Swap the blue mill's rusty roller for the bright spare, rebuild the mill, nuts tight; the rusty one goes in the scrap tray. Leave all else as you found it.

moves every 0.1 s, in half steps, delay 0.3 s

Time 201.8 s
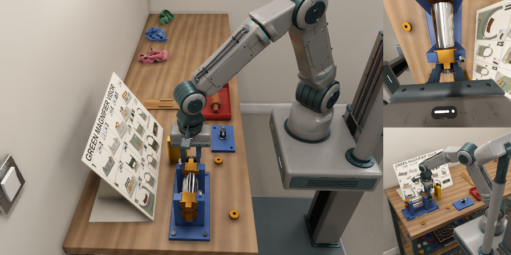C540 R497677416500600500400500504031e565570445

R523462547500500500540
R536476574500500500533
R546492590
R550506596
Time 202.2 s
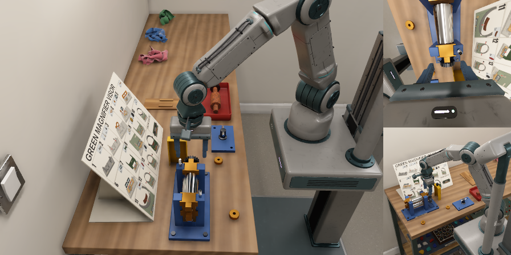C540 R497670418500600500400500503071e568567448

R551514598
R551522598
R550528596
R549534595
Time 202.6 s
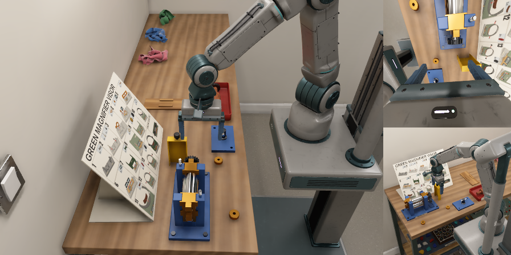C540 R506668435500600500400500503104e577562458

R546538594
R546546590
R542552584
R534556568
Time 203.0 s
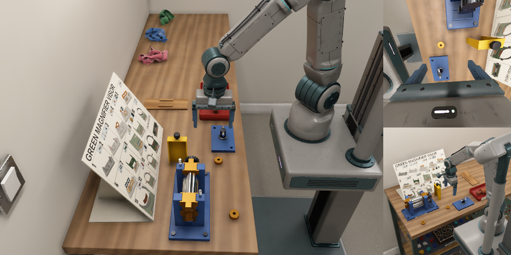C540 R514672452500600499400500503104e584560466

R525556550
R513546527
R506532513
hold
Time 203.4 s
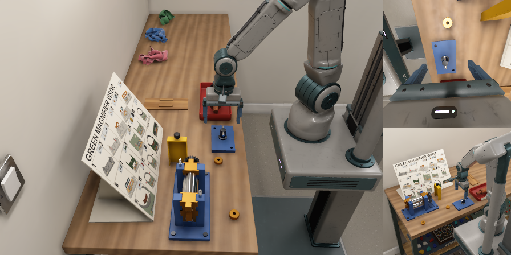C540 R524683471500600499400500503104e584559470

hold
R500500500
hold
hold
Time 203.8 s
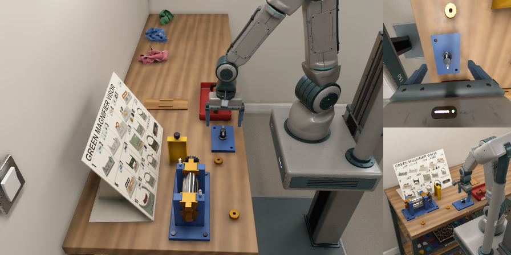C540 R526690474500600500400500503104e579561469

hold
R499514498e486506485
R499530498e469510482
R499550498502500499500
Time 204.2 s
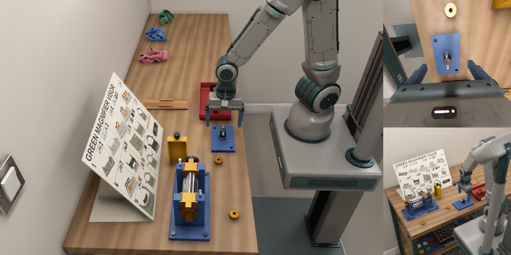C540 R526690474500600500400500503104e579561469

R500558500
R501554502
R500542500
R500532500
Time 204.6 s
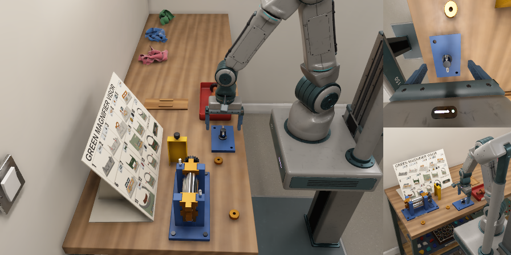C540 R526694474500600500400500503104e573562466

R500528500
R501518502
hold
hold
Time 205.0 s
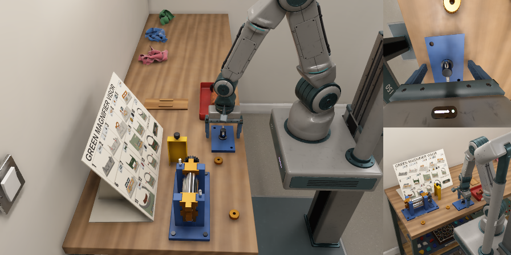C540 R526704474500600500400500503104e563566464

R500500500500500500460
R498500501500500500460
R500500500500500500460
R500500500500500500490
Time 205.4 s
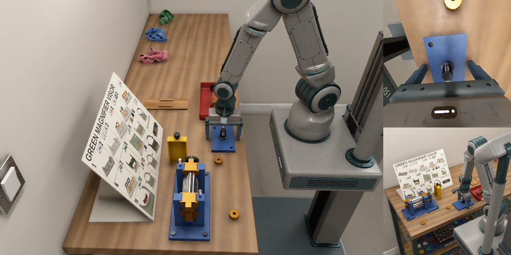C540 R526707474500600500400500504104e561567465

R500500500500500500490
R500500500500500500490
hold
hold
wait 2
